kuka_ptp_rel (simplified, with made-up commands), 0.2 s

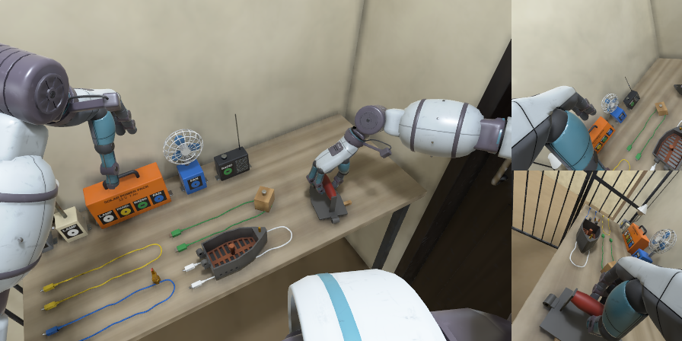R joints 82 29 -88 82 103 -54 -56, 677 26 87, 1 0 -100, -14 99 0, 24, tips 22 37 153, 34 81 155, 9 81 154. L joints 17 69 35 126 76 -101 23, 468 507 496, 0 0 -100, -100 0 0, 119, tips 21 14 152, 30 -130 154, 6 -130 154. Torso joints 543. Camera -22 262 927, 69 -1 -73, -8 -100 -6

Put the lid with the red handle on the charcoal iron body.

R: PTP_REL {A1 0.08, A2 0.04, A3 0.03, A4 0.14, A5 -0.02, A6 -0.06, A7 0.15}
R: GRIP(7.6)
R: SET_thumb({thumb_x 1.1, thumb_y 9.4, thumb_z -3.1})
R: SET_index({index_x -1.2, index_y -5.6, index_z -1.5})
R: SET_middle({middle_x 0.1, middle_y -5.8, middle_z -2.4})
